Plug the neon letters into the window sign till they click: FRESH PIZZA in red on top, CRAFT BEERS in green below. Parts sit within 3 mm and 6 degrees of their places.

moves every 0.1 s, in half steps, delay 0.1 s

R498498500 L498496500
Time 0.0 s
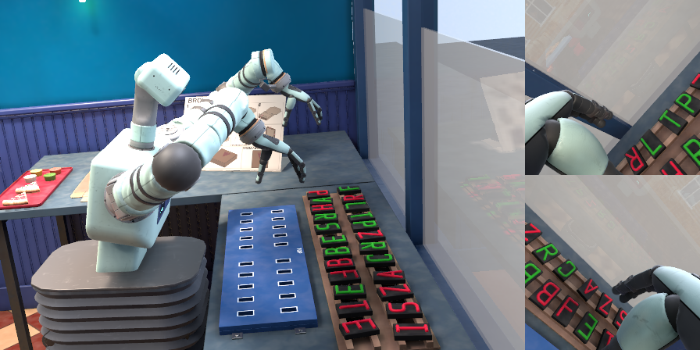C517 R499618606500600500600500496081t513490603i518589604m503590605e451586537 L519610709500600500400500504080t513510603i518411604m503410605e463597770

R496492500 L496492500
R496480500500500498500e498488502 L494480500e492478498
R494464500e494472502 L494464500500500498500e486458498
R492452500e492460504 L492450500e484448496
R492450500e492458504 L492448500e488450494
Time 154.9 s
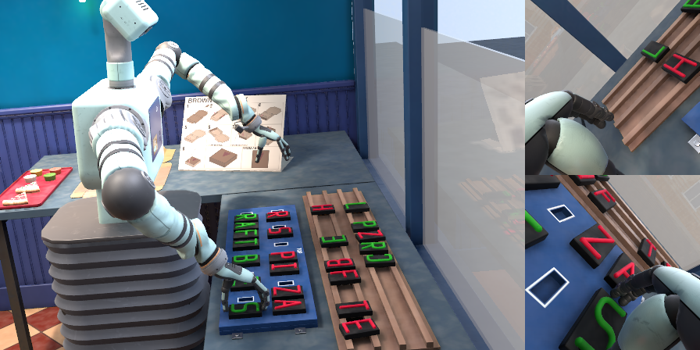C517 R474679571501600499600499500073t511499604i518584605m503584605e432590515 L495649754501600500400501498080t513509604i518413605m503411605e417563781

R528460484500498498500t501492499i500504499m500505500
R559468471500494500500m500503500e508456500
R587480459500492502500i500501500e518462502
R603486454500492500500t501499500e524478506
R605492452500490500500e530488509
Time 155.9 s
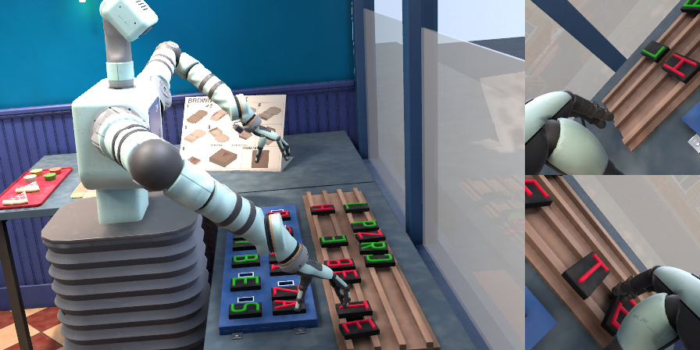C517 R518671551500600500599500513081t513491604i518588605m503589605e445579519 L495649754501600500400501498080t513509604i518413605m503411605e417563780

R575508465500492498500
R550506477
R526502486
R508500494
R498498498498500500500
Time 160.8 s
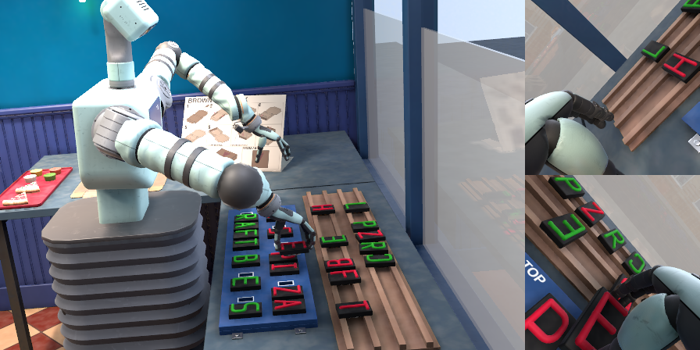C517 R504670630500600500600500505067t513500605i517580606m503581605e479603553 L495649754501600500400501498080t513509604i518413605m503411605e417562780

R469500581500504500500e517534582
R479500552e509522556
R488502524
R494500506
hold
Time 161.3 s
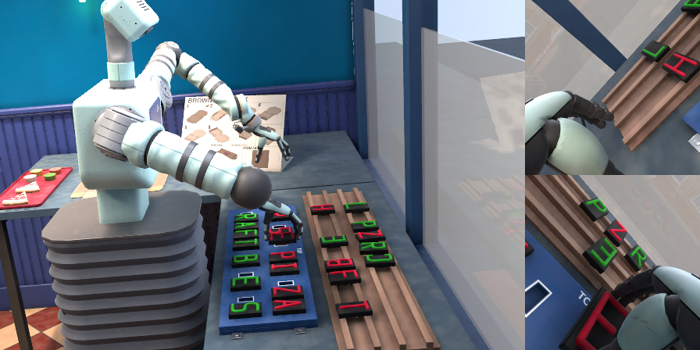C517 R498671646500600500600500502067t513500605i517580606m503581605e483611572 L495649755501600500400501498080t513509604i518413605m503411605e417562780

hold
hold
hold
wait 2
R500496496
hold
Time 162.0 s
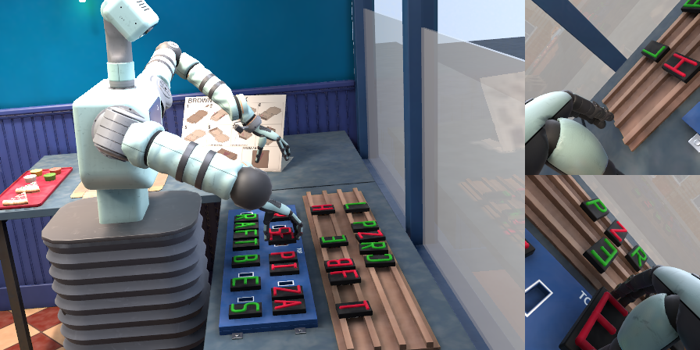C517 R498671646500600500600500502067t513500605i517580606m503581605e483611572 L495649755501600500400501498080t513509604i518413605m503411605e417562780

hold
hold
B500503500
B500513500
B500528500
B499541500
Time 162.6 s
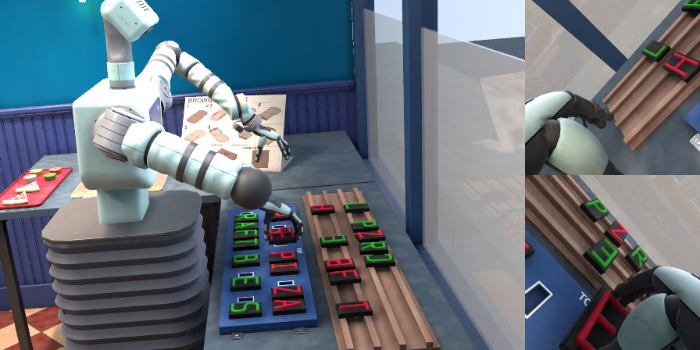C517 R498671646500600501600500502067t513500605i517580606m503581605e483611574 L495648755501600501400501498080t513509604i518413605m503411605e417562783

B499551500
Rt502542493i500471498 B499557500
B499558500
B499556499
B500550499
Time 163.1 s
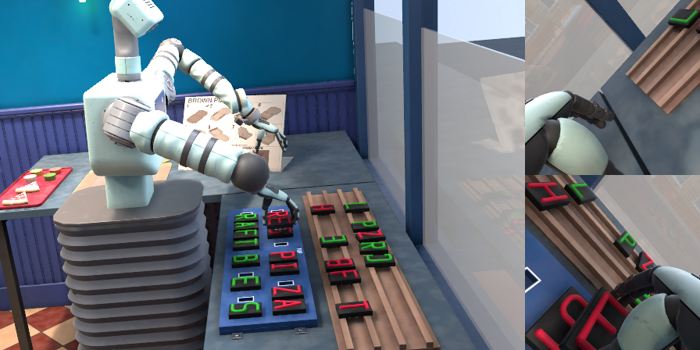C517 R497671673500600500600500502067t513500605i517580606m503580605e482611601 L494649782501600500400501498080t513509604i518413605m503411605e416562810

R498498490 B500541500
B500528500
B500514500
hold
hold
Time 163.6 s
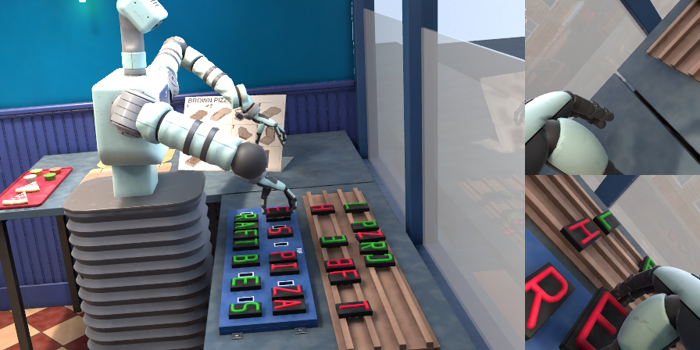C517 R497671695500600500600500502067t512500605i518580606m503580605e481611620 L494649804501600500400501498080t513509604i518413605m503411605e416562829

hold
hold
hold
hold
hold
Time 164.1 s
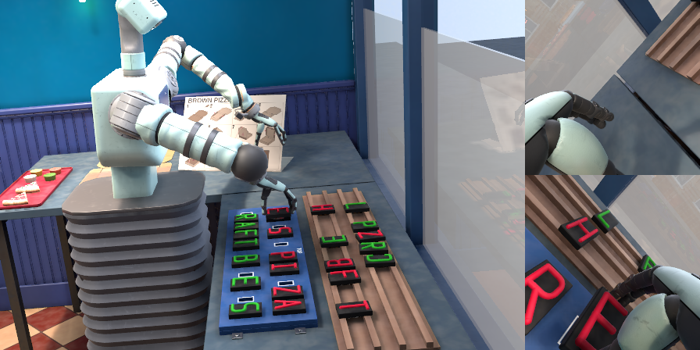C517 R497671694500600500600500502067t512500605i518580606m503580605e481611620 L494649803501600500400501498080t513509604i518413605m503411605e416562829

hold
hold
R498504498
R498510502
R498512502
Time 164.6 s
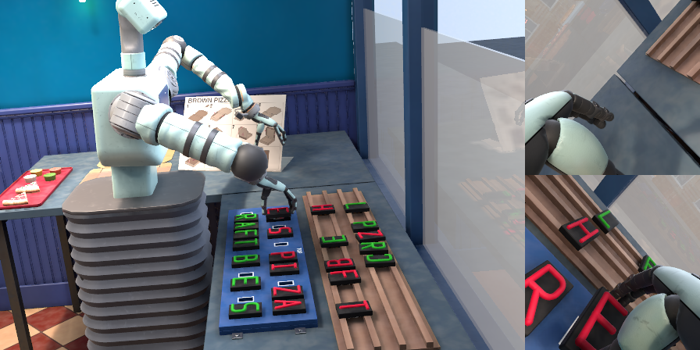C517 R497671694500600500600500502067t512500605i518580606m503580605e481611620 L494649803501600500400501498080t513509604i518413605m503411605e416562829

R498510500
hold
hold
hold
R498506498
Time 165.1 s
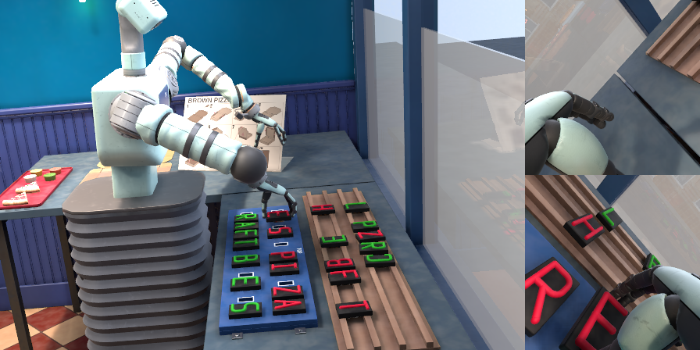C517 R496674694500600500600500502067t512500605i518580606m503580605e481613621 L494649803501600500400501498080t513509604i518413605m503411605e416562829

R498516498500502498500
R498518498
R498514498
R498512498t504542494
R498510498
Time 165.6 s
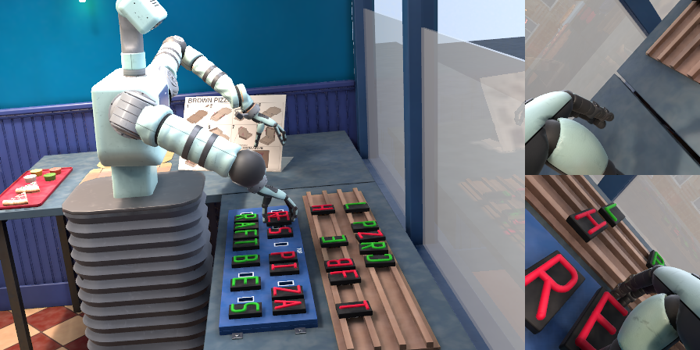C517 R497678694501600500600499501067t512500605i518580606m503580605e480615621 L494649803501600500400501498080t513509604i518413605m503411605e416562829

R498510498
R498512498
R498512498
R498514498
R498516498
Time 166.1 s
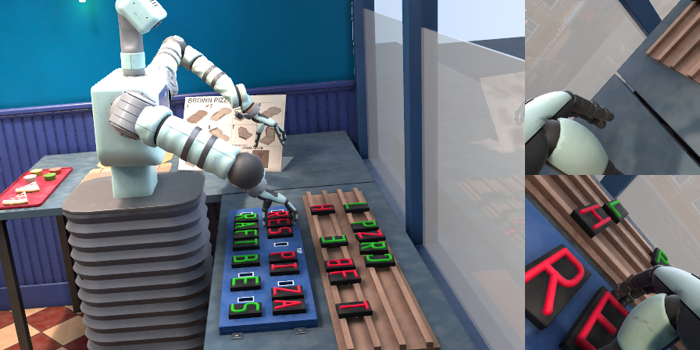C517 R497681694501600500600499501067t513500605i518580606m503580605e479617622 L494649803501600500400501498080t513509604i518413605m503411605e416562829

R498518498t502544493i499472499m500486499
hold
R498518496
hold
hold
R498508496t501523500i500486501m501493500
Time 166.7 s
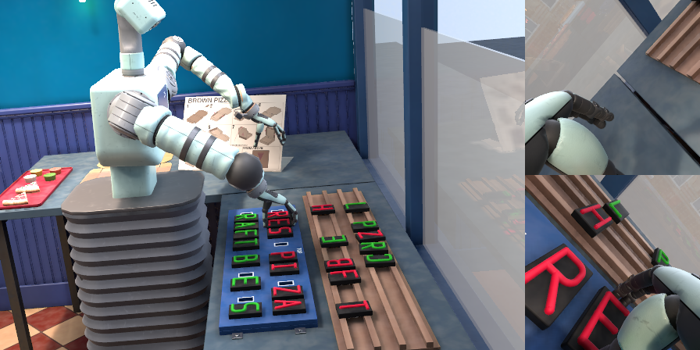C517 R497681694501600500600499501067t513500605i517580606m503580605e479617622 L493649803501600500400501498080t513509604i518413605m503411605e416563829

R498498496500500500500t500499500i500499500m500499500e504496502
R498496498i500501500m500501500
R498492498t500499500i500501500m500501500
R496482498t500499500i500502500m500502500
R500472496t500499500i500502500m500503500
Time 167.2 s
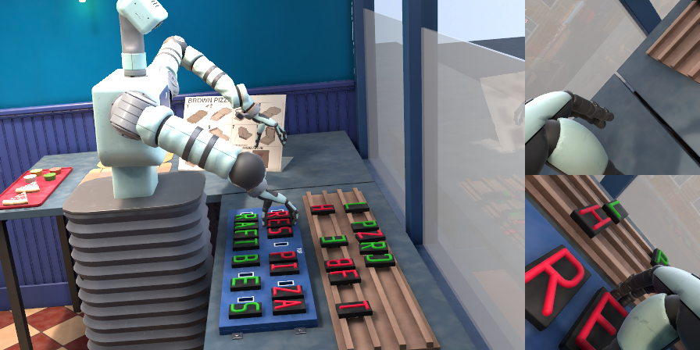C517 R497680694501600500600499502073t513497605i517582605m503582605e479617622 L494649803501600500400501498080t513509604i518413605m503411605e416563829

R512464490t500495499i500504499m500506500
R530460482500498500500i500504499
R561468465500496500500t500496499e511454466
R589480449500496500500i501502500e507448456
R605488442500496500500m501500500e501456458
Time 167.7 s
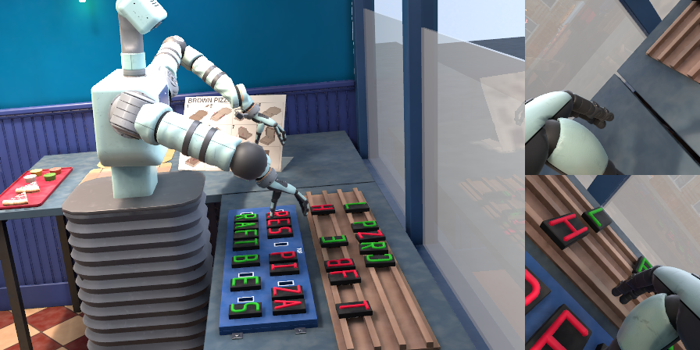C517 R507672689501600500600499503081t513492604i517587604m503588605e481609617 L494649803501600500400501498080t513509604i518413605m503411605e416562829

R607494438500494500500t500499500e499466464
R607496438500494500500e500472474
R607496440500496500500e502476486
R609498440500496500500e502482496
R605502440502494500500e506490508
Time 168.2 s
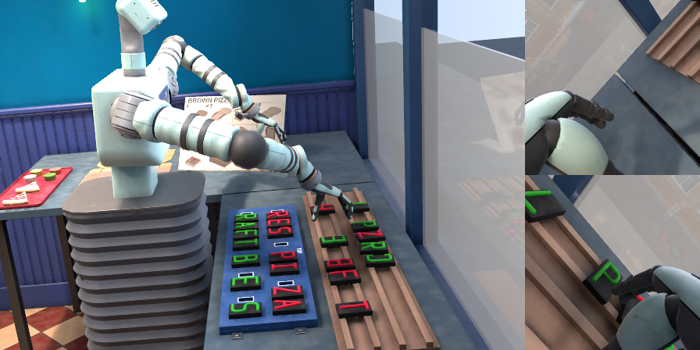C517 R537671673500600500600500508081t513491604i518588605m504588605e482600609 L494649803501600500400501498080t513509604i518413605m503411605e416562829

R595504445
R577508455500496498500
R550508469
R524506484
R506504494
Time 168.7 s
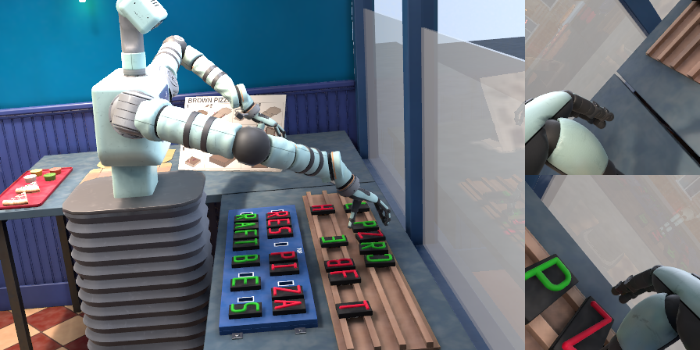C517 R558673661500600500599500512081t513491604i518588605m504588605e483599612 L494649803501600500400501498080t513509604i518413605m503411605e416562829

hold
hold
hold
R498498498
hold
R498504498
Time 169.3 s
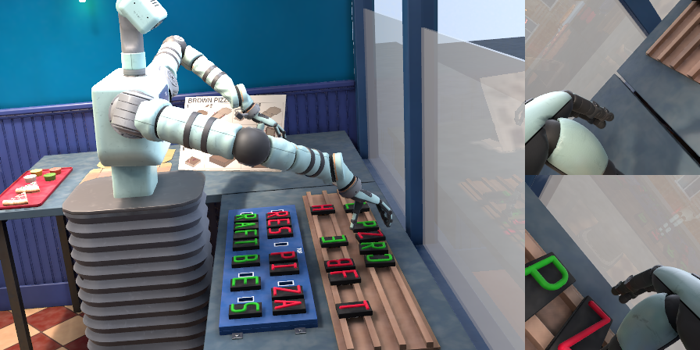C517 R559674661500600500599500512081t513491604i518588605m504588605e483599613 L494649803501600500400501498080t513509604i518413605m503411605e416562829

R496516500
R496522500
R498522498
R498516498
R498510498
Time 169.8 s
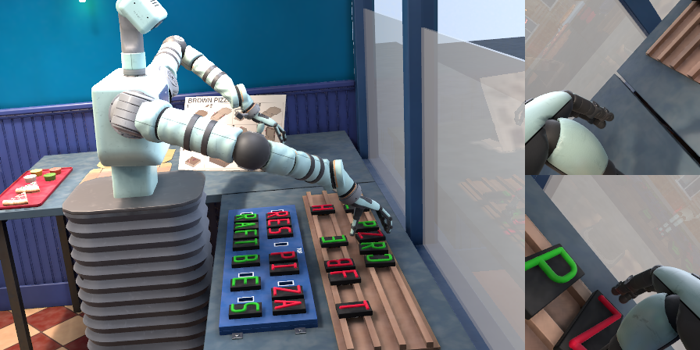C517 R558679661500600500599500511081t513491604i518588605m504588605e483602615 L494649803501600500400501498080t513509604i518413605m503411605e416562829

R498504498
hold
hold
R498500498t500503501i500497501m500497500
Rt500508501i500491501m500491500
R498500498t500512500i500488500m500488500
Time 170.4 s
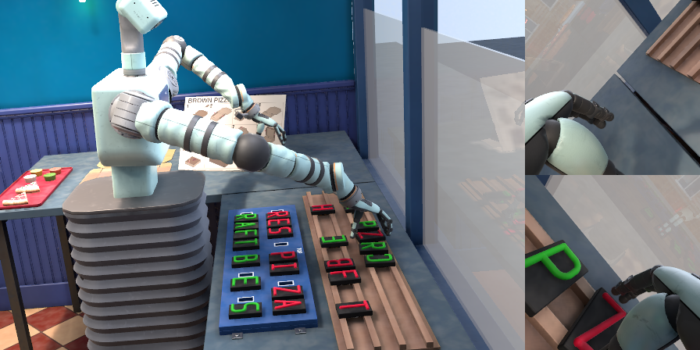C517 R558681661500600500599500512081t513491604i518587605m504587605e483604616 L494649803501600500400501498080t513509604i518413605m503411605e416562829

Rt500511500i500490499m500489500
R496496498t500506502i500499501m500500501
R496492498t501524502i499489502m500495500
R498482498t502541498i499477502m500489500
R496470496t502543495i499472500m500485499
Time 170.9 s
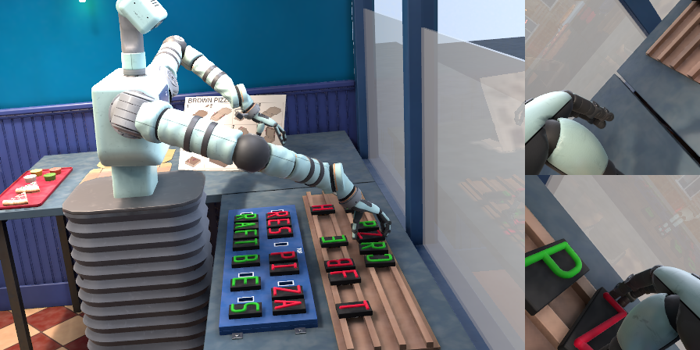C517 R558681661500600500599500512070t513498605i518580606m504581606e483604616 L494649803501600500400501498080t513509604i518413605m503411605e416562829

R486458488t502542494i499471499m500484499
R472452474e495462454
R447460451500502500500
R423474427500504502500
R411486415500504502500
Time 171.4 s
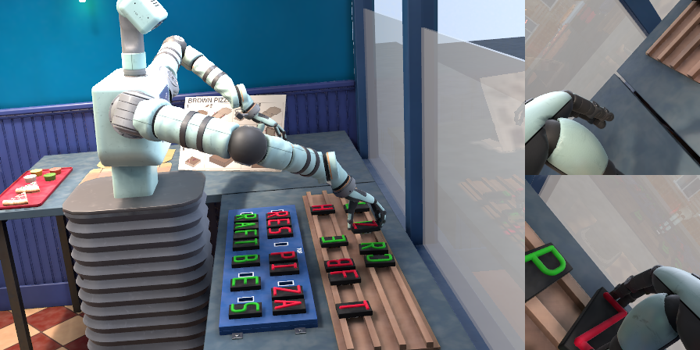C517 R552671655501600500599499511068t513500606i517580606m503580606e480596604 L494649803501600500400501498080t513509604i518413605m503411605e416562829

R407494413500504502500
R407498413500504502500
R407498413500504502500
R407498415500504502500e423472433
R407500415500506502500e421466441
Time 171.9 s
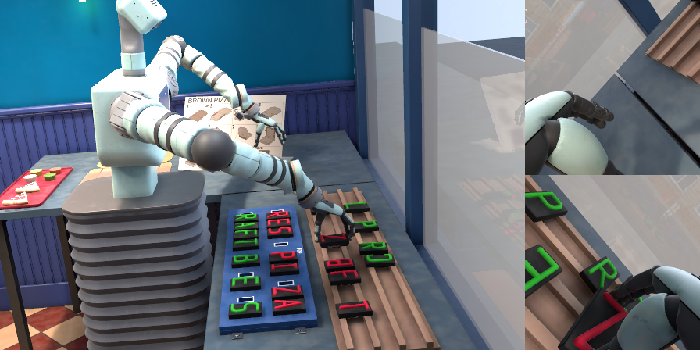C517 R528669632501600500600499507068t513500606i517580606m503580606e462591580 L494649803501600500400501498080t513509604i518413605m503411605e416562829

R407502413e419464449
R407504415500504502500
R417510423500504502500
R433514435500504500500
R455512457t501542494
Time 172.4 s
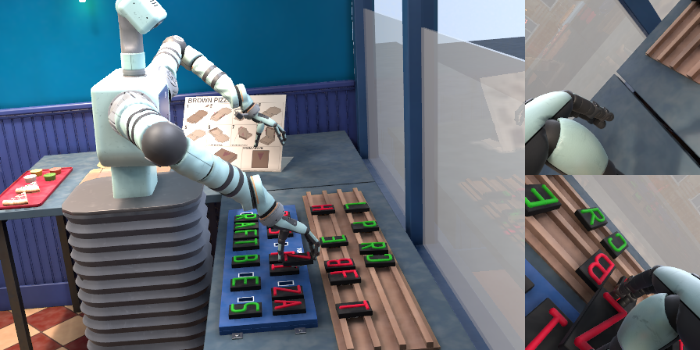C517 R504671609500600500600500503068t513500606i517579606m503580606e440581566 L494649803501600500400501498080t513509604i518413605m503411605e416562829

R476508480
R490504492500500502500
hold
hold
hold
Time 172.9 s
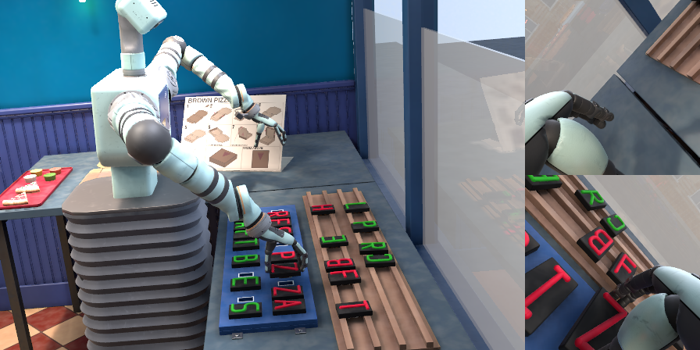C517 R498673603500600500600500502068t512500605i517579606m503580606e435580564 L494649803501600500400501498080t513509604i518413605m503411605e416563829

hold
hold
R498498502
hold
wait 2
R498508502
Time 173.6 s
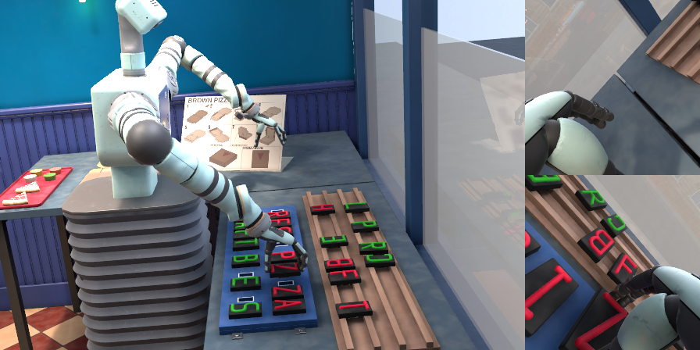C517 R498673603500600500600500502068t512500605i517579606m503580606e435580564 L494649803501600500400501498080t513509604i518413605m503411605e416563829

R498518502500502498500
R500518500
R500516500
R498512500
R496510500
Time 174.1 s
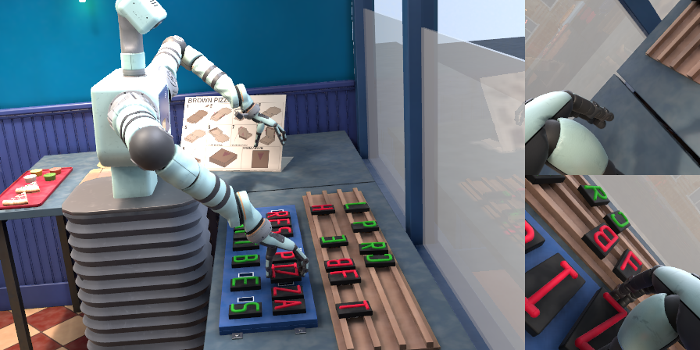C517 R498677604500600500600500501068t512500605i517579606m503580606e436584565 L494649803501600500400501498080t513509604i518413605m503411605e416563829

R498510500
R500512500
R498512500
R498512500
R498514500
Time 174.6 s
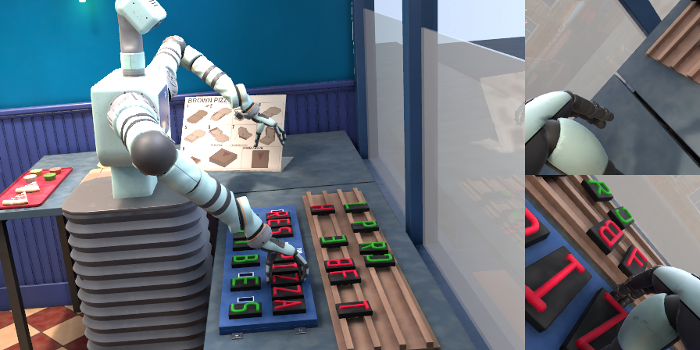C517 R498680604501600500600499501068t511499605i517579606m503580606e436586565 L494649803501600500400501498080t513509604i518413605m503411605e416563829

R498518500
hold
hold
R498508500t503534498i500480500m501490499
R498500502500500500500t501511501i500493501m500496500
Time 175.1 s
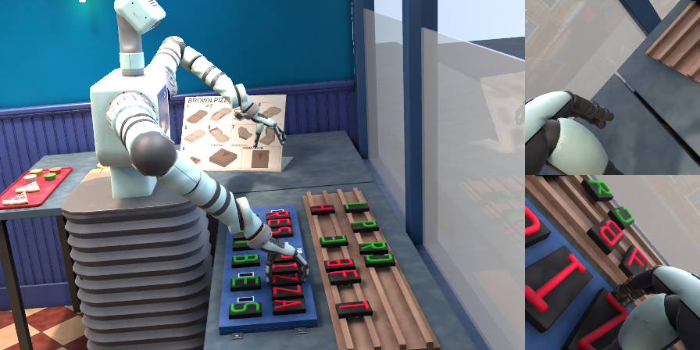C517 R498681604501600499600499501068t511499605i517579606m503580605e436587565 L493649803501600500400501498080t513509604i518413605m503411605e416563829

R500496502t500499500i500500501m500500501
R500492502t500499500i500501500m500501500
R498484502t500499500i500501500m500502500
R498474502t500499500i500501500m500503500
R510464504t500498500i500505499m500504500
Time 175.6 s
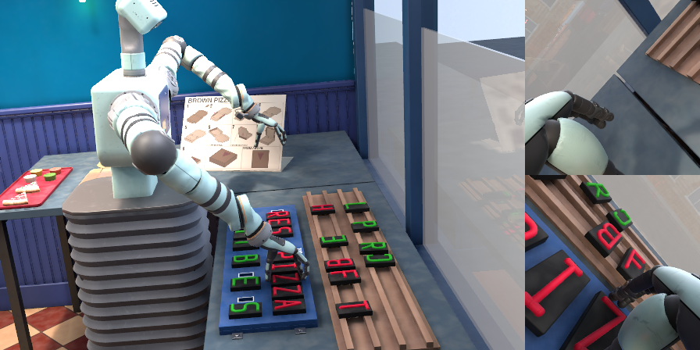C517 R499678604501600499600499501072t510496605i517579607m503582606e436586565 L494649803501600500400501498080t513509604i518413605m503411605e416563829

R528460508500502500500t501497500m500506500
R560468517t502497500i501505499e538494513
R588480527500504500500i501504499m501503500e564512525
R602488532500504500500t501498500e573520533
R604492532500504500500e573524539
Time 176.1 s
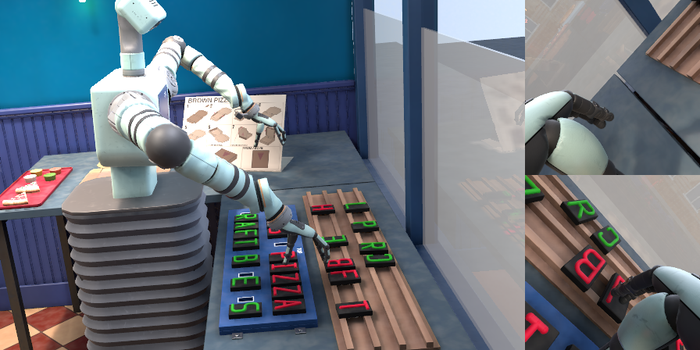C517 R514671609501600499600499499081t512492604i517586605m503588606e444584568 L494649803501600500400501498080t513509604i518413605m503411605e416563829

R603496534i500501500e573522545
R601496534500504498500e575522553
R604498532500504498500
R602502532500504500500
R592504529500504500500
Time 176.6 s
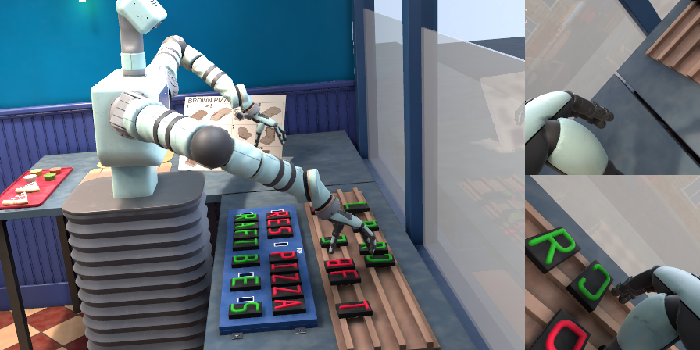C517 R543671618500600500600500495081t512491604i518587605m504588606e464589581 L494649803501600500400501498080t513509604i518413605m503411605e416562829

R576508523
R548508515500502498500
R524506506
R508502500
hold
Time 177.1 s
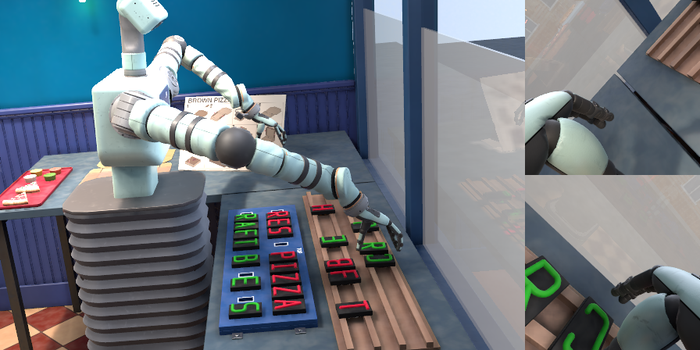C517 R558674623500600500600500493081t512491604i518587605m504588606e475595595 L494649803501600500400501498080t513509604i518413605m503411605e416562829

hold
R498498498
R498500498
R498510498
R498520496
R496524496
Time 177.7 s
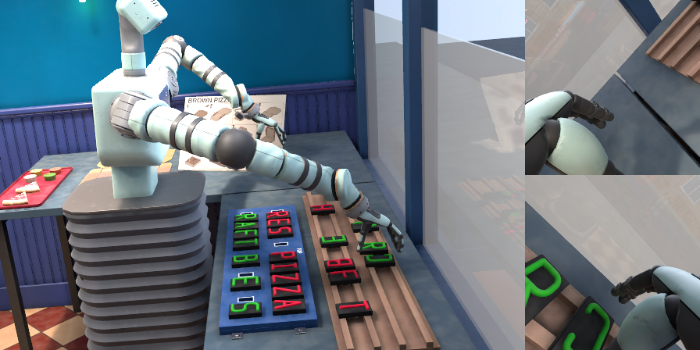C517 R558675623500600500600500493081t512491604i518587605m504588606e476596596 L494649803501600500400501498080t513509604i518413605m503411605e416562829

R496522500
R498514500
R498506500
hold
R498498498
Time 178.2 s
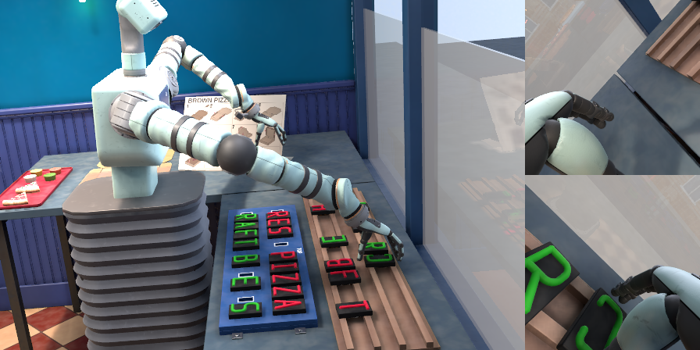C517 R558680622500600500600500493081t512491604i518587605m504588606e476599597 L494649803501600500400501498080t513509604i518413605m503411605e416562829

R498498498
hold
Rt500506501i500498500m500498499
R498500500t500511501i500493500m500493499
R496502500t500513501i500490500m500489500
Rt500504500i500492499m500488500
Rt501514502i500495502m500497501
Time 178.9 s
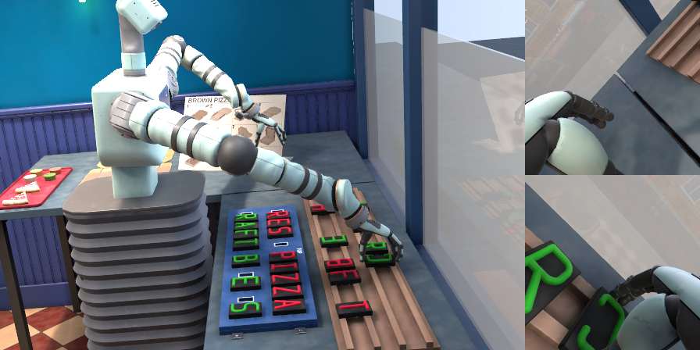C517 R558681623500600500600500493071t512498604i518581606m504582605e476600598 L494649803501600500400501498080t513509604i518413605m503411605e416562829

Rt502533499i500485503m500494500
R498494500t503547493i499475501m500489499
R498484500t502543493i499472500m500486499
R496472500i499471500m500484499e502478494
R488458512500490500500
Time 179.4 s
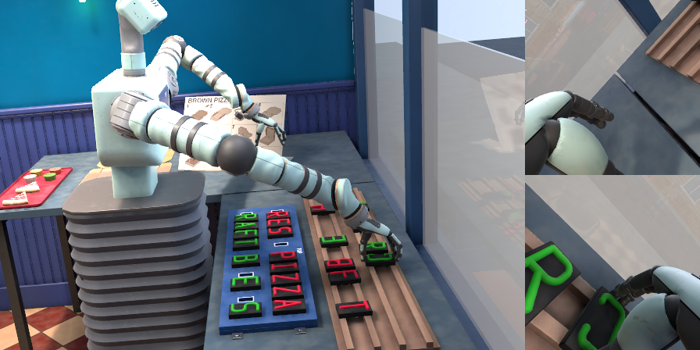C517 R558680623500600500600500493068t513502605i517582606m504582605e476599597 L494649803501600500400501498080t513509604i518413605m503411605e416562829

R476450526500476498500t503542492
R453460553500452500500
R435472577500430500500
R423486589500420500500
R421494593500416502500
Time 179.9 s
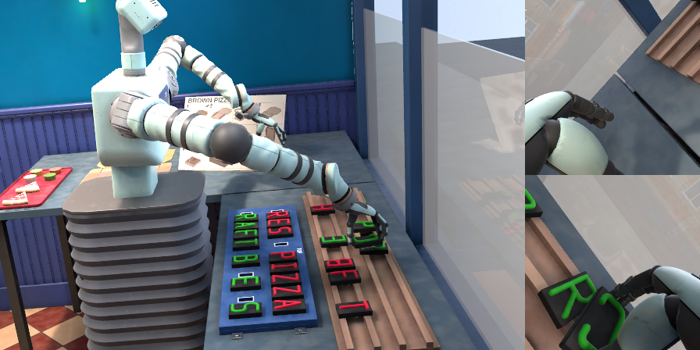C517 R549670634501600499596499527068t512501605i517581606m503582605e473590591 L494649803501600500400501498080t513509604i518413605m503411605e416562829

R421498593500416502500
R420498595502416502500
R418498597502414502500
R418496597502414500500
R418498595502414500500
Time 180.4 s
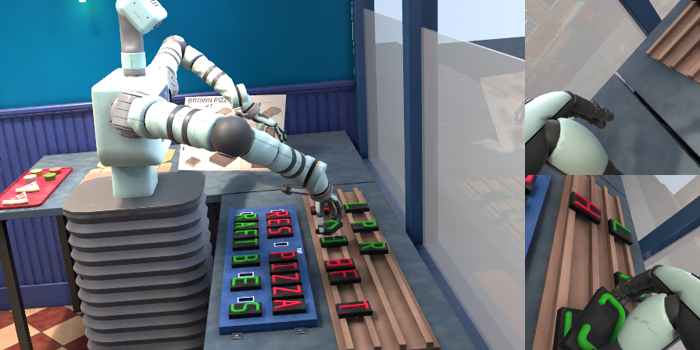C517 R528670659501600499549501587068t513501605i517581606m503582605e475589592 L494649803501600500400501498080t513509604i518413605m503411605e416562829

R418498595500416502500
R418498595500416502500e529532560
R418498595502414502500e533526575
R421496595502414502500
R421496595500416500500
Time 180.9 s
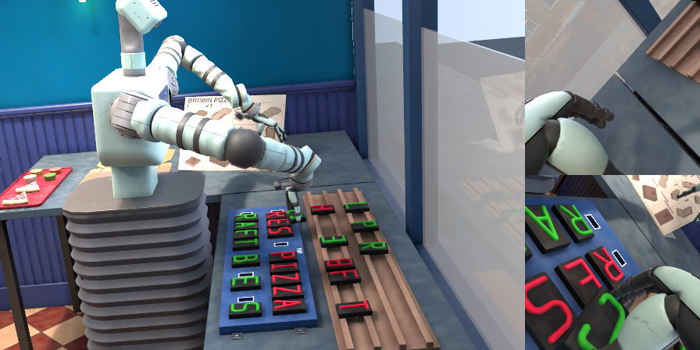C517 R506670685501600500471501596068t513501605i517581606m503582605e481598606 L494649803501600500400501498080t513509604i518413605m503411605e416562829

R421498593500418500500
R421498591500418500500
R421500591500418500500
R423502589500418500500e498508642
R431506579500426500500e484506636
